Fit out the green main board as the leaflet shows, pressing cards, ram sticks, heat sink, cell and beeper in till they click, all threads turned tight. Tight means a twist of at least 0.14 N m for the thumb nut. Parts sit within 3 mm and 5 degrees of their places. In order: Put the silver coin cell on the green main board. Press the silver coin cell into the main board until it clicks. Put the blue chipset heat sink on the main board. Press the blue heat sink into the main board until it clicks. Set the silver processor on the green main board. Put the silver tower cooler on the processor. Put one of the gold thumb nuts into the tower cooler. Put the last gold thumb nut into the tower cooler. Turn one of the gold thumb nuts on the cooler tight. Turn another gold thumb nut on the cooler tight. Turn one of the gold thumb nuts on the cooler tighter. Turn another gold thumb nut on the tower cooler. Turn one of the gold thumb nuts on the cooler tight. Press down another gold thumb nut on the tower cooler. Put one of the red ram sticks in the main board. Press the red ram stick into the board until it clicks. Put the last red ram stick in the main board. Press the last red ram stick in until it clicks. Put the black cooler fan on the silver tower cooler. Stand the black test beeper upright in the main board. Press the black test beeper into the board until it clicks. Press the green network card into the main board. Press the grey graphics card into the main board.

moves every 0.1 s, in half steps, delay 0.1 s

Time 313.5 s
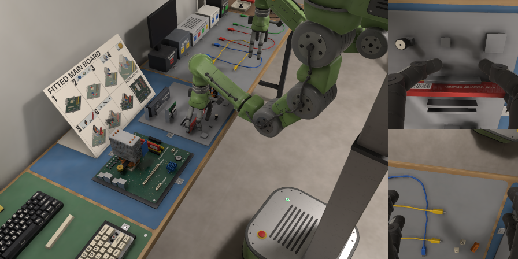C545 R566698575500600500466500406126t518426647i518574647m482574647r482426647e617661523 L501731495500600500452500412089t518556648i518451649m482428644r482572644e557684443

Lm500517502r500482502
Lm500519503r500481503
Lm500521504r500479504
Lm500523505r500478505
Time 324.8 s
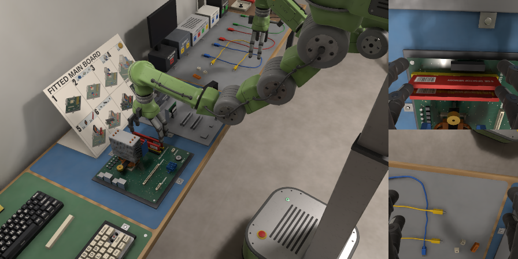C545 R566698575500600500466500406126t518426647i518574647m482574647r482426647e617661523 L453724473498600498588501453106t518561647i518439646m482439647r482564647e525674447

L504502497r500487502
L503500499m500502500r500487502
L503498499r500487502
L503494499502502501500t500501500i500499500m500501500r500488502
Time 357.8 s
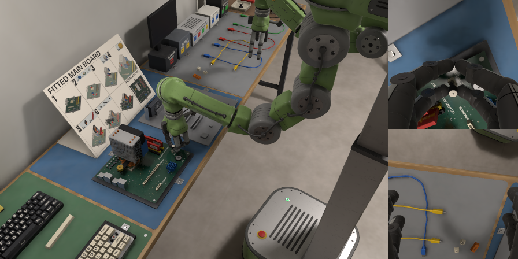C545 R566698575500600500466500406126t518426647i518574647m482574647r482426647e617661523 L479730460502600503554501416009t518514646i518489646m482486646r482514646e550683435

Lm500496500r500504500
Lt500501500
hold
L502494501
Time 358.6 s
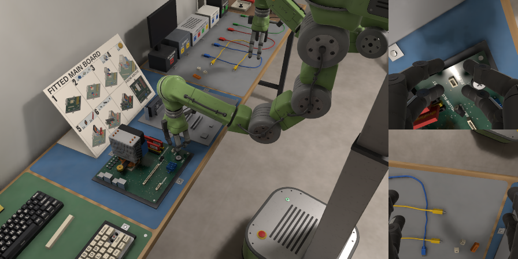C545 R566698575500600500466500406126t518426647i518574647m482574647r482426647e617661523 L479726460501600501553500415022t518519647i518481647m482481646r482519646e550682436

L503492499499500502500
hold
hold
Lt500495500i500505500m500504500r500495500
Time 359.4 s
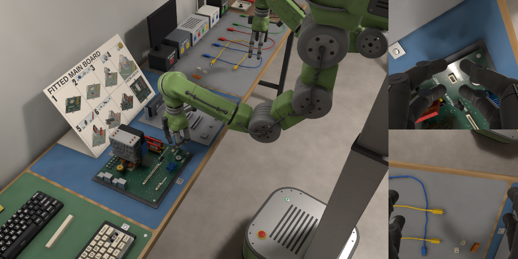C545 R566698575500600500466500406126t518426647i518574647m482574647r482426647e617661523 L479725460500600501553500415010t518513647i518487647m482485646r482514647e550682436

Lt500495500i500506500m500504500r500495500
Lt500495500i500506500m500504500r500495500
Lt500495500i500505500m500504500r500495500
Lt500496500m500504500r500495500
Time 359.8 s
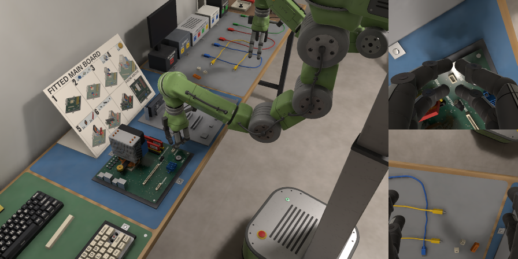C545 R566698575500600500466500406126t518426647i518574647m482574647r482426647e617661523 L479725460500600501553500415000t518508647i518493647m482489646r482509647e550682436

Lm500505500r500496500
Li500503499m500505500r500497500
Lt500497498i500505498m500502499r500497499
Lt500495498i500508497m500504498r500494498
Lr500494497
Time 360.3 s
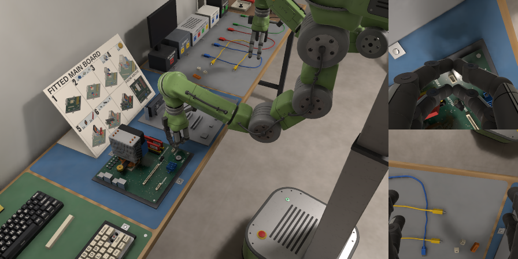C545 R566698575500600500466500406126t518426647i518574647m482574647r482426647e617661523 L479725460500600501553500415000t518506647i518494648m482492647r482505647e550682436

Lt500494498i500508497m500505498r500494497
L501494498500502500500
L501488498501506498500t500495498r500495498
L501478498501514494500i500507497m500504498
L501466498500524491500t500496498r500496498
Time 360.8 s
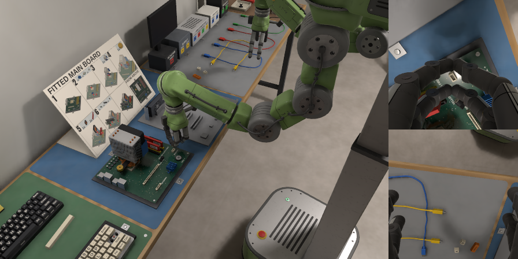C545 R566698575500600500466500406126t518426647i518574647m482574647r482426647e617661523 L479723460502600501549500413000t518505647i518494648m482492647r482505647e549680436

L497458496502536487500t500497498i500505497m500503498r500497498
L495460496501548483500t500501498i500501498m500501499r500500499
L495468493499554479500t500505499i500496499m500498500r500504500
L495474493496554480500t500506500i500494500m500496501r500506501
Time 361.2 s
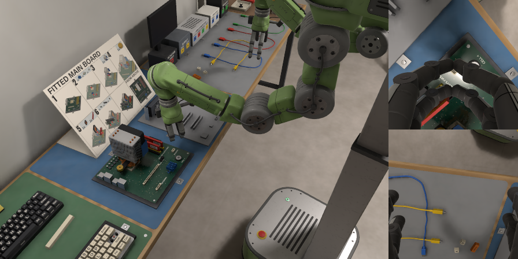C545 R566698575500600500466500406126t518426647i518574647m482574647r482426647e617661523 L479715459514599498518496402000t518508646i518493647m482492646r482506646e542670438

L494480490495556482500t500506500i500494500r500506500
L492486489493556481500m500496500
L490494489493556483500t500503500i500497500m500497500r500504500
L489500486490554484500
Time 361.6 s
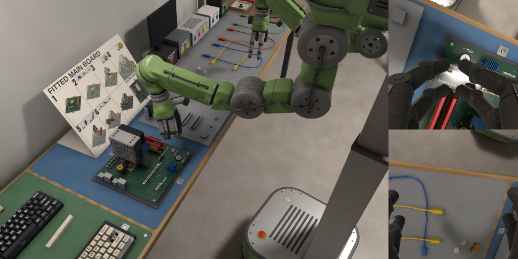C545 R566698575500600500466500406126t518426647i518574647m482574647r482426647e617661523 L476712456525596484471491405011t518514646i518487647m482487647r482513647e535659441

L490506484489554486500i500498500m500497500r500503500
L491508487489556486500m500498500
L491512487486556487500t500502500i500498500m500497500r500502500
L491514487485554490500
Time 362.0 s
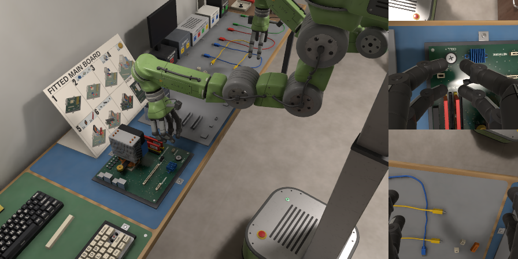C545 R566698575500600500466500406126t518426647i518574647m482574647r482426647e617661523 L474715453524590465434488425015t518515646i518485647m482485647r482515647e530654445

L493516488484554492500t500502500i500498500m500498500r500502500
L493518488484556492500i500498500r500502500
L493516488483556494500t500502500i500497500m500498500r500503500
L494516488482554496500i500498500
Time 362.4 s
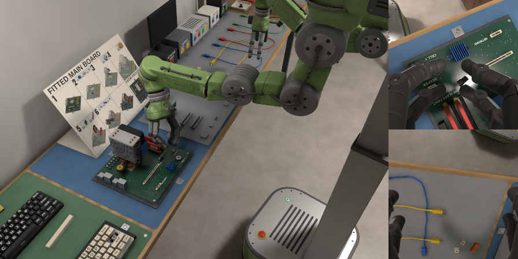C545 R566698575500600500466500406126t518426647i518574647m482574647r482426647e617661523 L471718450511584446410486460019t518518646i518482647m482483647r482518647e532656448

L495518487481554498500t500502500i500498500m500497500r500502500
L497518488482556500500m500498500
L497516488484554501500t500502500i500498500m500498500r500502500
L497512488484550501500
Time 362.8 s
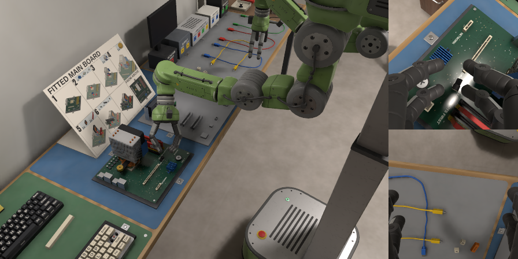C545 R566699575500600500466500406126t518426647i518574647m482574647r482426647e617661523 L469722447490577437401484496022t518519646i518481647m482481647r482519647e541662447

L496510489488540503500
L497508492492528503500
L498504495495516502500
hold
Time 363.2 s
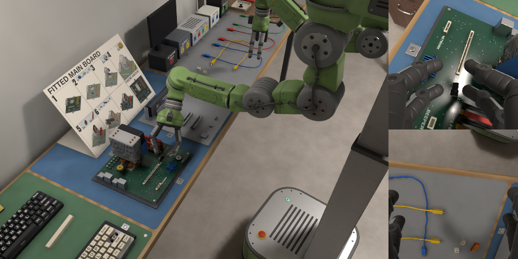C545 R566698575500600500466500406126t518426647i518574647m482574647r482426647e617661523 L468723446474572435403483520024t518520646i518480647m482480647r482520647e548665444

hold
hold
L498508499500498500500t500498500i500503499m500503499r500497499
L495516502499498497500t500495499i500508498m500508498r500492498
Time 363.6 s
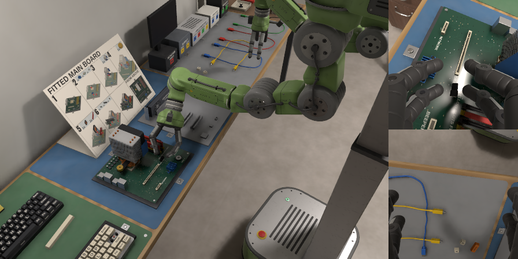C545 R566698575500600500466500406126t518426647i518574647m482574647r482426647e617661523 L468724446475572435403483519024t518520646i518480647m482480647r482520647e547666445

L492522503498498495500t500499500i500501500m500501500r500499500
L492522503498498495500t500497499i500505499m500505499r500495499
L495518502498498495500t500500501i500499501m500498501r500501501
L499512502498500495500t500498499i500504499m500503499r500497499
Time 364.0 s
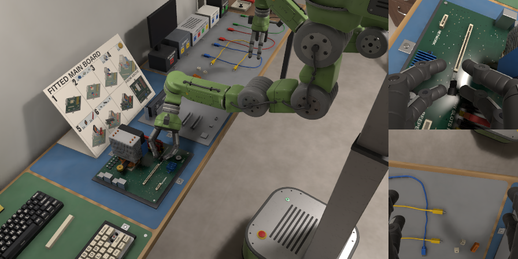C545 R566699575500600500466500406126t518426647i518574647m482574647r482426647e617661523 L466729446479571433402488518016t518517646i518485646m482485646r482515646e543666447

L503506499t500500501i500498501m500498501r500502501
hold
Lt500499501i500501501m500500502r500499501
Lt500495500i500504500m500502501r500496500
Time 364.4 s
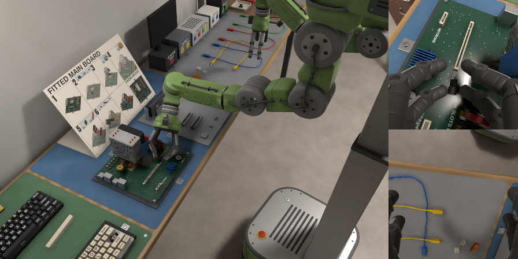C545 R566698575500600500466500406126t518426647i518574647m482574647r482426647e617661523 L466729447479572433402489518015t518516647i518485647m482486646r482516647e542665448

L501502498t500494500i500505500m500503501r500495500
Lt500494500i500505500m500504501r500495500
Lt500495500i500505500m500504500r500495500
Lt500495500i500505500m500502500r500495500
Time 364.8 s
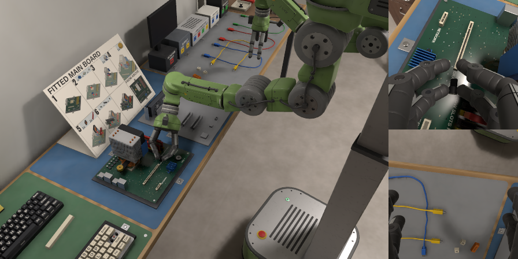C545 R566698575500600500466500406126t518426647i518574647m482574647r482426647e617661523 L466729447480572433402489518004t518509647i518490647m482488647r482512647e542665448

Lt500495500i500505500m500499500r500499500
Lt500499499i500502499m500503499r500496498
Lt500496498i500506497m500508497r500491496
Lt500496497i500508496m500510497r500490496
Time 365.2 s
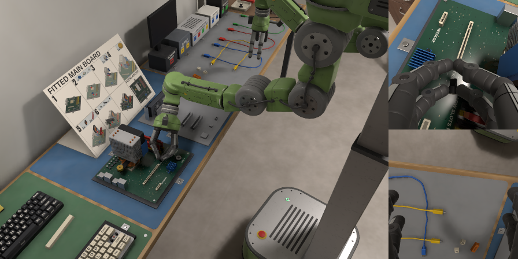C545 R566698575500600500466500406126t518426647i518574647m482574647r482426647e617661523 L466729447480572433402489518000t518506646i518493646m482488646r482511647e542665448

hold
Lt500498499i500503498m500505498r500494498
hold
Li500503499
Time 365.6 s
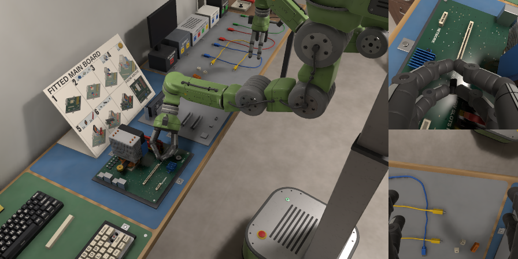C545 R566698575500600500466500406126t518426647i518574647m482574647r482426647e617661523 L466729447479572433402489518000t518506646i518493646m482488646r482511647e542665448

L503500499i500503499
L504498497
L506496496
L508494497
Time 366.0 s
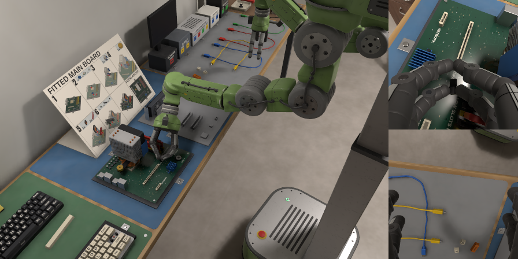C545 R566699575500600500466500406126t518426647i518574647m482574647r482426647e617661523 L466729446480572433402489518000t518506646i518493646m482488646r482511647e542665448

L510494498
L510496498
L508498497
hold
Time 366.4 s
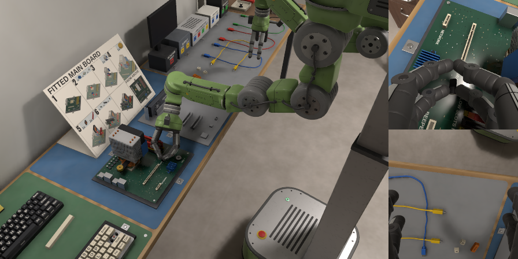C545 R566698575500600500466500406126t518426647i518574647m482574647r482426647e617661523 L468728446479572433402489518000t518506646i518493646m482488646r482511647e544666447

hold
hold
L505496498
L509494495
L514490498499502497500
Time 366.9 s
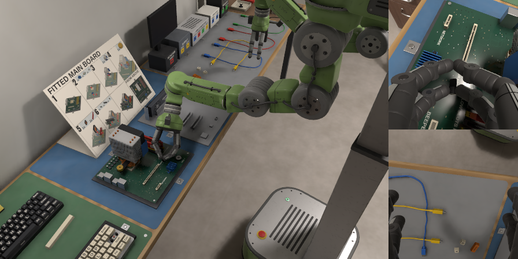C545 R566698575500600500466500406126t518426647i518574647m482574647r482426647e617661523 L469728446480572433402489518000t518506646i518493646m482488646r482511647e545666446

L520490501499504497500
L523488511498510495500
L524490520497512492500
L520492527497512492500
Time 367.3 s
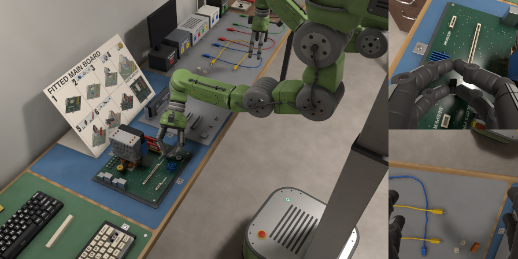C545 R566698575500600500466500406126t518426647i518574647m482574647r482426647e617661523 L473725449478572434404494526000t518506646i518493646m482488646r482511647e548665446

L515496529497512492500
L509498527496512494500
L505498527497508496500
L503500521499506497500
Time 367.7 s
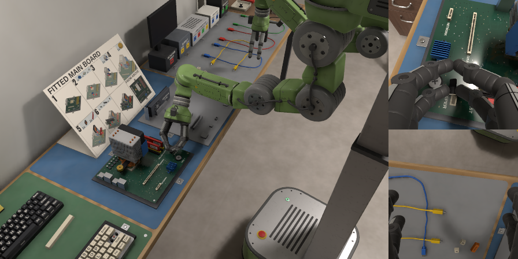C545 R566698575500600500466500406126t518426647i518574647m482574647r482426647e617661523 L475725454476571434405498532000t518506646i518493646m482488646r482511647e548664448

L503500512499504497500
L502500505
hold
hold
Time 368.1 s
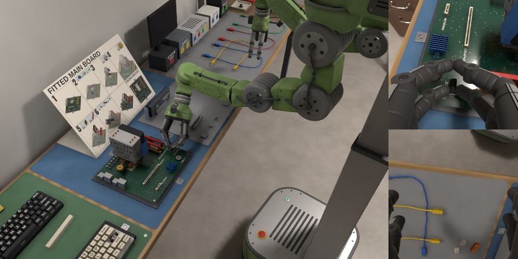C545 R566698575500600500466500406126t518426647i518574647m482574647r482426647e617661523 L475726456476571434406499534000t518506646i518493646m482488646r482511647e548664449

hold
L501500498
L501502498500502500500
L501506498500504500500
L504508497
L503506499500502500500
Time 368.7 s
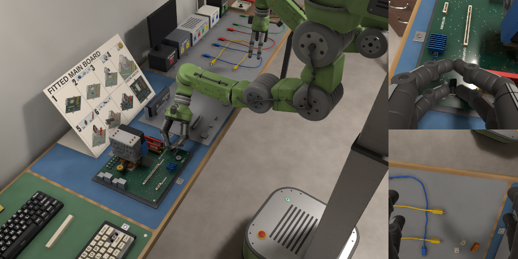C545 R566698575500600500466500406126t518426647i518574647m482574647r482426647e617661523 L475727456475571434407500536000t518506646i518493646m482488646r482511647e548665449

L503504499
hold
Lt500498499
Lt500502499i500500499m500503499r500498498
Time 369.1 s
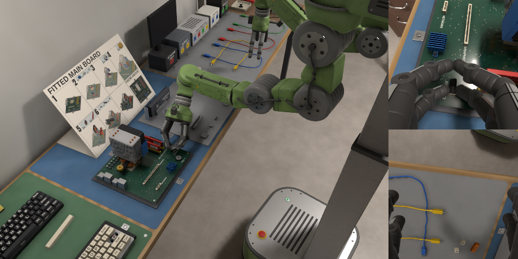C545 R566698575500600500466500406126t518426647i518574647m482574647r482426647e617661523 L475727456474571434407499536000t518506646i518493646m482488646r482511647e548665449

Lt500508500i500493500m500497500r500504499
Lt500512501i500489501m500493501r500508500
Li500489501
L501500498
